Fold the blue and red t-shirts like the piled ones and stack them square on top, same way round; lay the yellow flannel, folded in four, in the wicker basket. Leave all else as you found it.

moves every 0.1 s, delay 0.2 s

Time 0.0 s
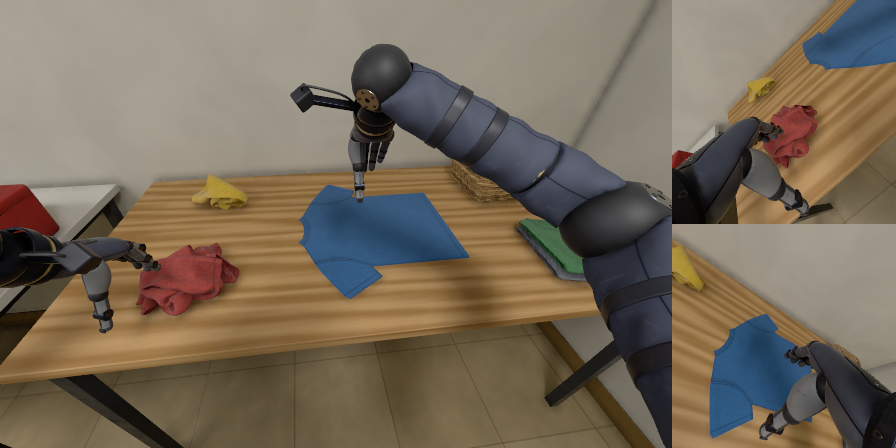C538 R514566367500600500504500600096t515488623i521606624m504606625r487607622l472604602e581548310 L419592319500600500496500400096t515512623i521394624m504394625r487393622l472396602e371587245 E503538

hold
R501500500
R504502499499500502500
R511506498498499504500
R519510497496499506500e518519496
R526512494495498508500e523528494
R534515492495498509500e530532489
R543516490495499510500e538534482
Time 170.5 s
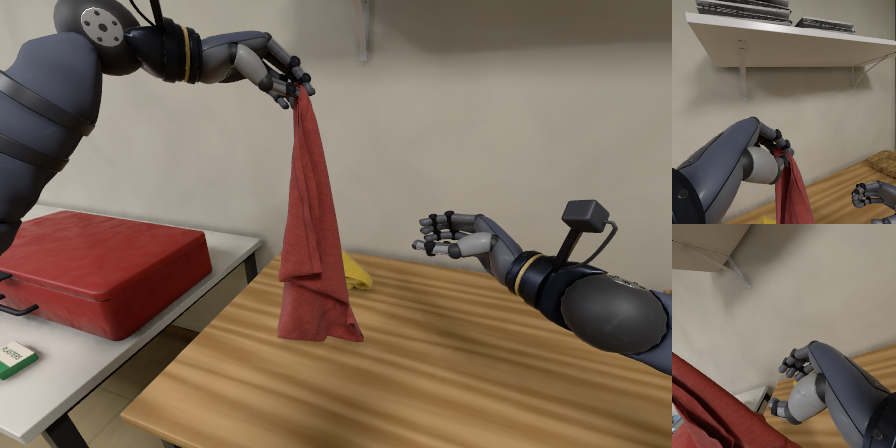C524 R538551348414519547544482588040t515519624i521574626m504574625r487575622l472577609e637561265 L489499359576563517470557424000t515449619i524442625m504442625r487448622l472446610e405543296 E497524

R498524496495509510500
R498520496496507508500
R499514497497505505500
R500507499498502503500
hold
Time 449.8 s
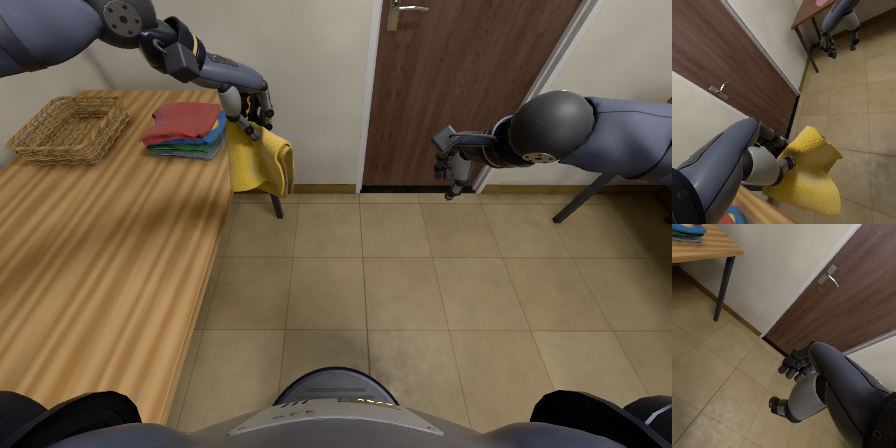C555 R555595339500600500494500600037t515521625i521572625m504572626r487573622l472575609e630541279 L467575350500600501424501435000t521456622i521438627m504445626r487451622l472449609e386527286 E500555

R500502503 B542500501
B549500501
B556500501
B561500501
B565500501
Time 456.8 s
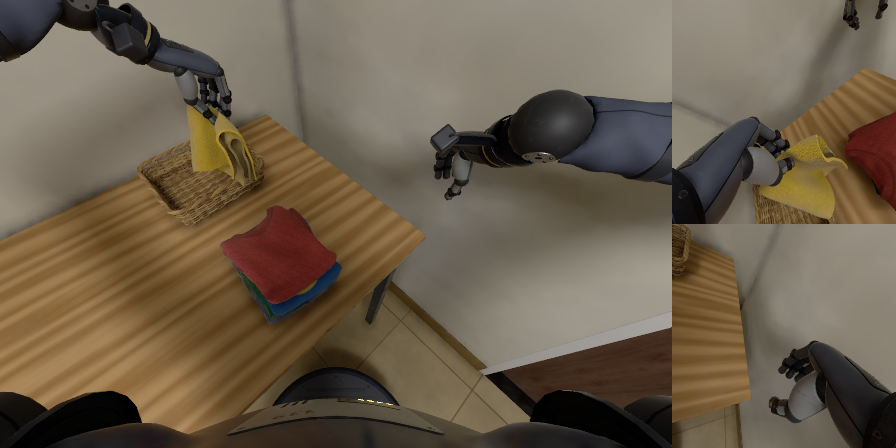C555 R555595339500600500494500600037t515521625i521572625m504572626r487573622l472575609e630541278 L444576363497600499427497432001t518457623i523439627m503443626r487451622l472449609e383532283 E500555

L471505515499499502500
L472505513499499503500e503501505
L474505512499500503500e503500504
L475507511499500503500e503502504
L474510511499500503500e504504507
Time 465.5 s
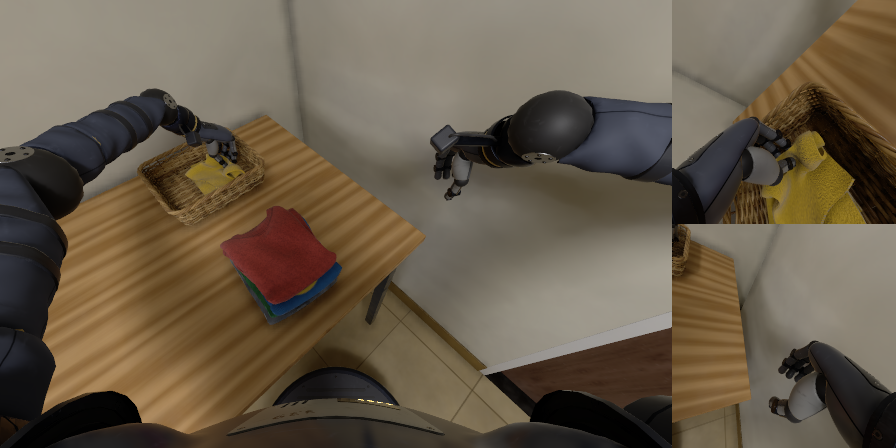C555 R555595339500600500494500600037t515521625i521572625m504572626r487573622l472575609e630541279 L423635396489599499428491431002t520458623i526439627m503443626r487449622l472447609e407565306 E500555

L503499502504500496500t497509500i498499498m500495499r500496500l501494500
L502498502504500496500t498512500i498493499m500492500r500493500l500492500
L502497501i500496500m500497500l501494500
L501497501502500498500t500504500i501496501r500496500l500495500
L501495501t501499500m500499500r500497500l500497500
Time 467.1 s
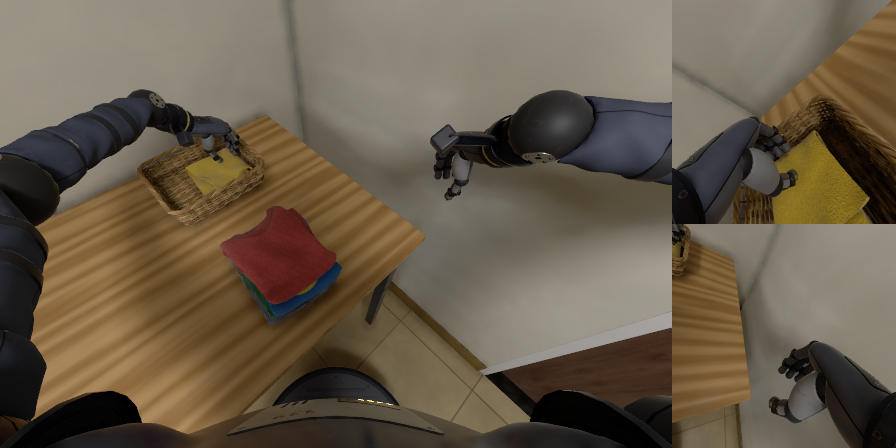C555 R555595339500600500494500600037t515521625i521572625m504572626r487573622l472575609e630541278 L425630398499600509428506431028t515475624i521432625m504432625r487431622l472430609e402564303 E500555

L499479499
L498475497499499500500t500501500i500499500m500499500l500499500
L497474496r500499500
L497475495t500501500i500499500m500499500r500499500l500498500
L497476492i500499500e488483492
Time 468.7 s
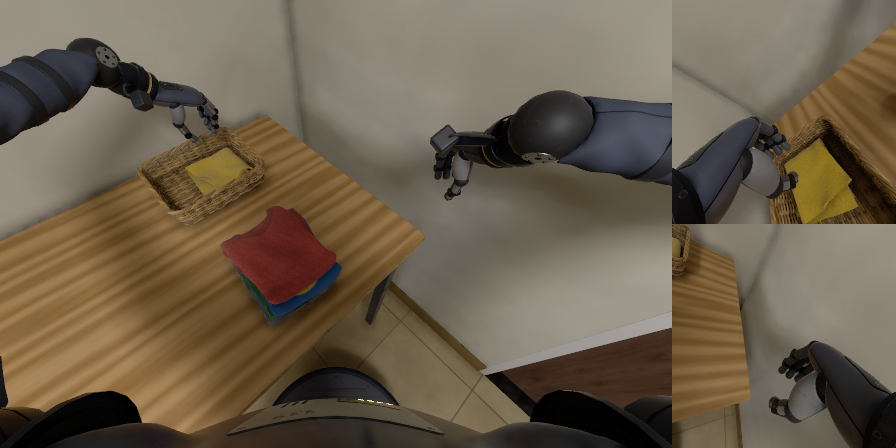C555 R555595339500600500494500600037t515521625i521572625m504572626r487573622l472575609e630541278 L422604388498600507428504431034t515478624i521429625m504429625r487428622l472427609e388548293 E500555

R500495496 L491485479499492500500m500496500e482486477
R501494495t500497500i500503500m500503500l500503500 L490482474500490500500t500503500i500496500m500497500r500497500e480484474
R501494496t500496500i500503500m500503500r500503500l500503500 L489481472500489499500t500504500i500496500m500496500r500496500l500497500e479486469
R501494496i500503500m500503500r500503500l500503500 L489483472499489499500l500497500
R500494496t500496500i500504500m500504500r500505500l500504500 L490484472499489499500t500505500i500496500m500495500r500495500l500495500
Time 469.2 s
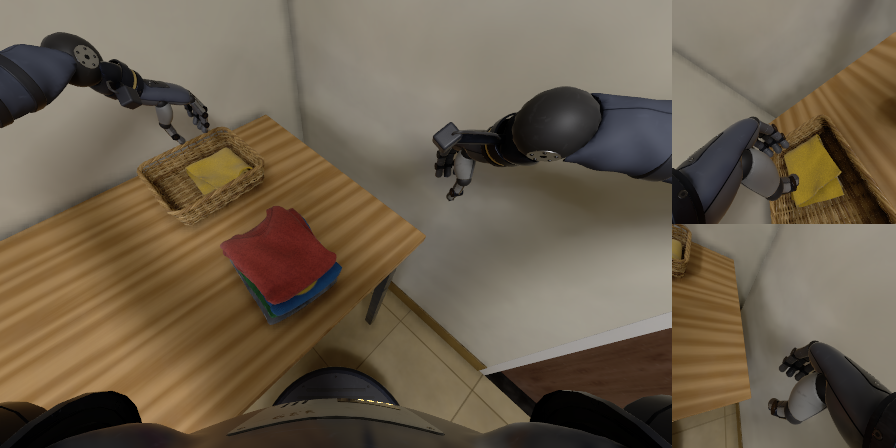C555 R555594337500600500493500600043t515518625i521576625m504576626r487577622l472579609e631540278 L418598380497600507437503423042t515481624i521425625m504425625r487424622l472422609e381543284 E500555

R500495496r500503500 L490484472499489499500m500497500
R500495497t500495500i500505500m500505500r500505500l500504500 L490485472499489500500t500505500i500495500m500495500r500495500l501496500
R501494497t500497500i500503500m500503500r500502500 L491486472499489500500i500497500m500497500r500497500
R501494497t500494500i500505500m500505500r500505500l500505500 L492488471499489499500t501506500i500494500m500495500r500495500l500495500
R500495497t500497500 L492489471499489499500t501503500i500497500m500497500r500497500l500497500
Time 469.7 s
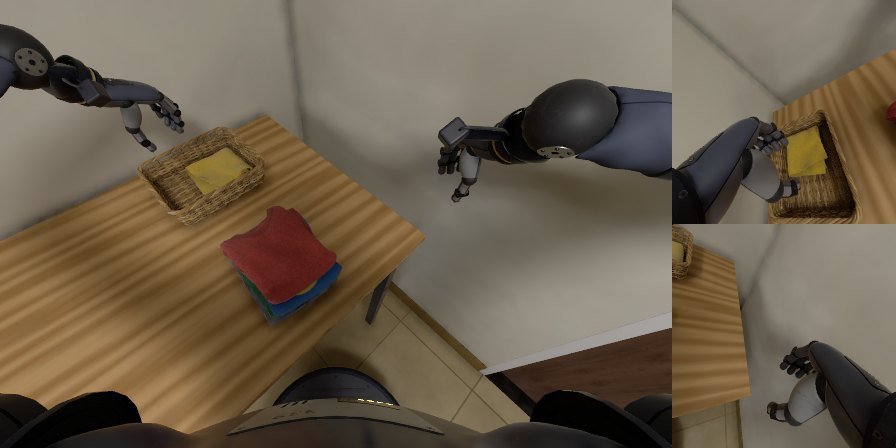C555 R555591335500600500494500600054t515513625i521581626m504581626r487582622l472584609e631540276 L413590365497600505454504411053t514487624i521419625m504419625r487418622l472416609e372540268 E500555

R500495497t500494500i500506500m500506500r500506500l501503500 L492490471499488500500t500506500i500494500m500494500r500494500l500498500
R500494497i500504500m500504500l500503499 L493490472499488500500t500503500i500497500m500497500r500497500l500498499
R500494497t500494500i500506500m500506500r500506500l500505498 L494491471499489499500t500507500i500494500m500494500r500494500l500494498
R500495497 L494491471499489499500t500504500i500497500m500497500r500497500l500495498
R500495497t500494500i500506500m500505500r500505500l500507497 L494491471499488499500t500507500i500494500m500493500r500494500l500494498
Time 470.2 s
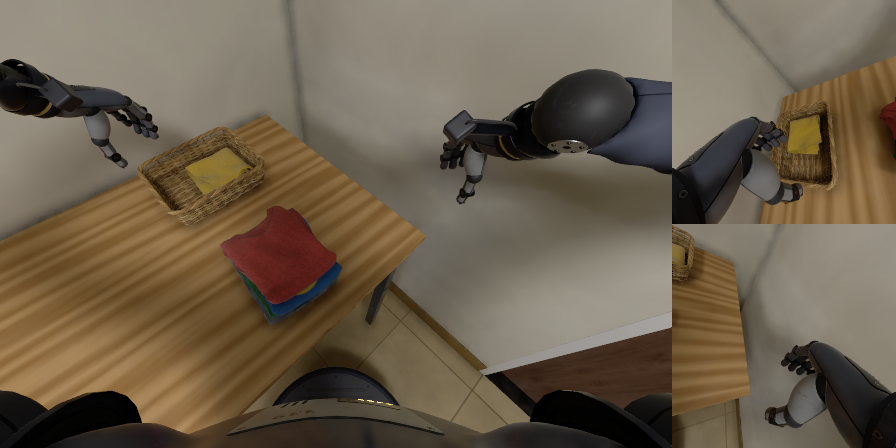C555 R556588334500600500494500600068t515506625i521588626m504589626r487589622l473590609e632539275 L409584349497600504475503403068t515494624i521412626m504412625r487411622l472411609e367544253 E500555

R500495497t500495500m500504500r501504500 L494492471498488500500t500504500m500496500l500497499
R500495497t500494500i500505500m500506500r501506500l499507497 L495493470498488500500t500506500i500494500m500494500r500494500l500495498
R500495497t500495500i500504500r500505500l499506497 L496493470499488499500
R500495498t500495500i500505500m500506500r500506500l499507497 L496493470499487499500t500506500i500494500m500494500r500494500l500495498
R500494498t500496500i500505500m500505500r500505500l499506497 L496494470498487500500
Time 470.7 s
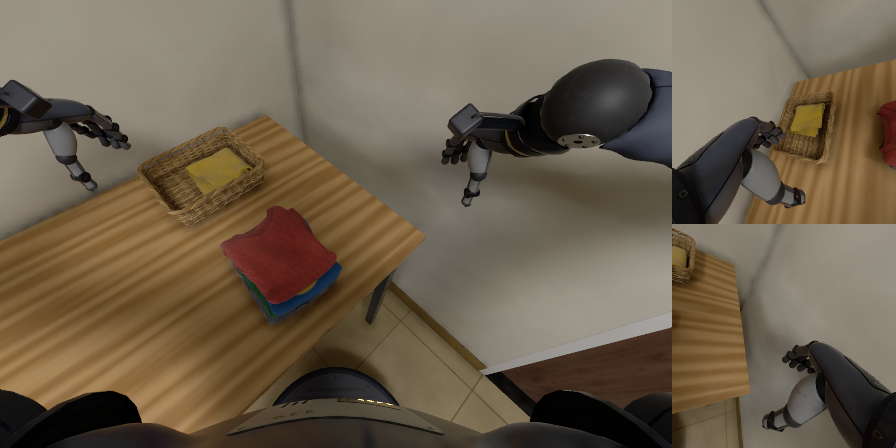C555 R556585332500600500494500600084t515497625i521596626m504596626r488597622l473594607e632538274 L406579333498600502497502400083t515502624i521404626m504405625r487404622l472403606e365549241 E500555

R500495498t500495499i500505499m500506500r500505500l499507497 L497495470499487500500t500505499i500495499m500494500r500494500l500495498
R500496498i500503499r500504500 L497497471499488499500t500503499m500495500r501495500e502514485
R500496498t500496499i500503499m500503500r500503500l500503498 L498498476499490499500t500504499i500497499m500495500r501496499l499496498
R500497499l500502499 L499498484499493500500
L499499492
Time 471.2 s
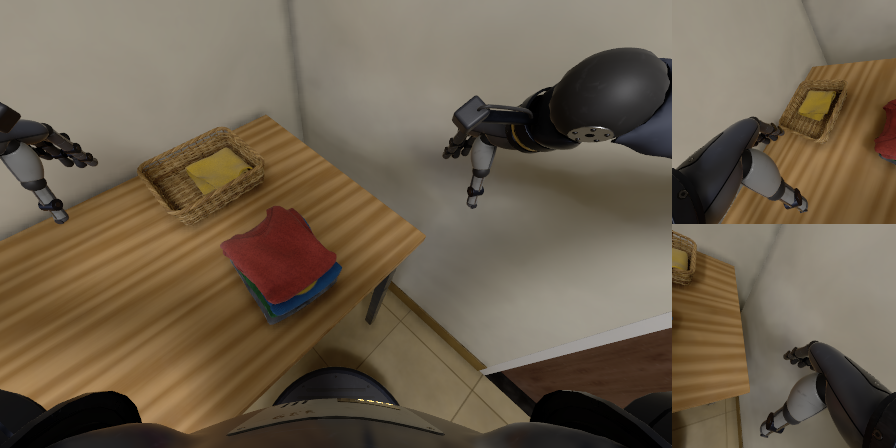C555 R556582331500600500494500600096t514490624i521603625m504604626r488605622l472603603e632537274 L404576317499600501521501402096t515510624i522396625m504396626r487395622l472398603e365556230 E500555

L500500498
R500500500 L500500500499500500500
hold
L500500500
hold
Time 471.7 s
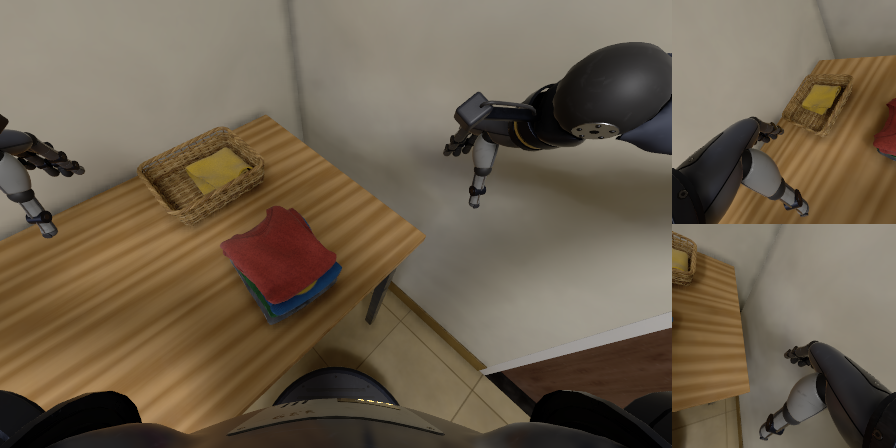C555 R556581331500600500494500600096t515488623i521606624m504606626r488607622l472605602e632537274 L403576312499600500527500404096t515513623i522395624m504393626r488394621l471395602e365558228 E500555

hold
hold
hold
hold
hold
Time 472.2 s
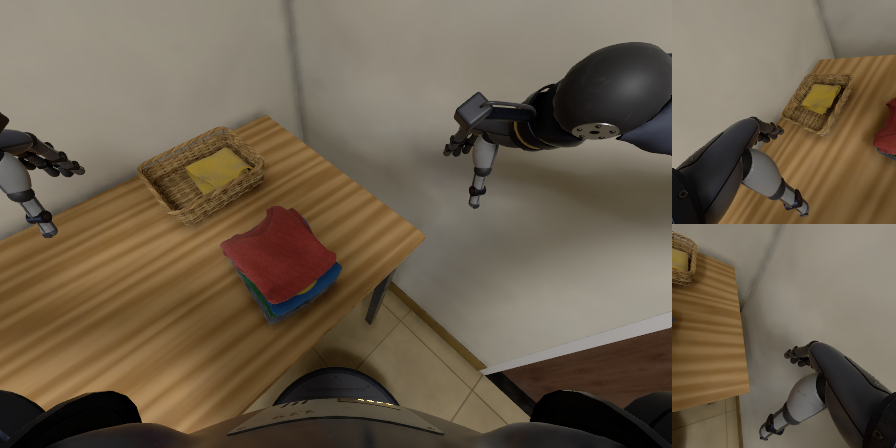C555 R556581331500600500494500600096t515488623i521606624m504606626r488607622l472605602e632537274 L403576313500600500527500404096t515512623i522395624m504393626r488394621l471395602e365558229 E500555

hold
hold
hold
hold
hold
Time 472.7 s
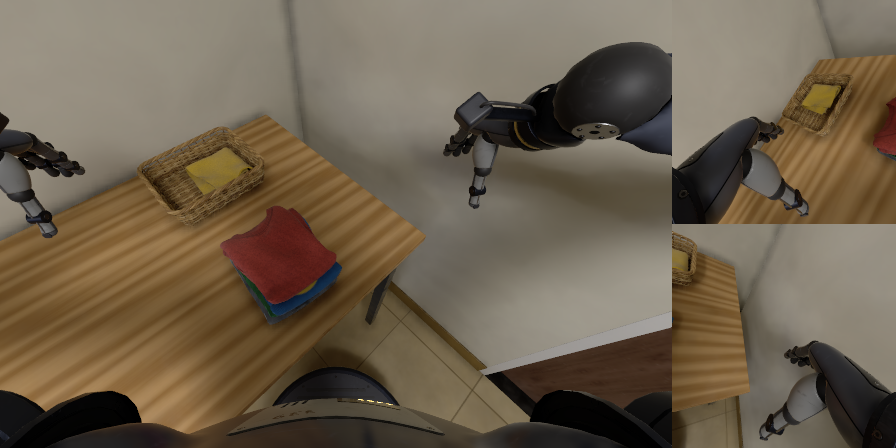C555 R556581331500600500494500600096t515488623i521606624m504606626r488607622l472605602e632537274 L403576313500600500527500404096t515512623i522395624m504393626r488394621l471395602e365558229 E500555

done
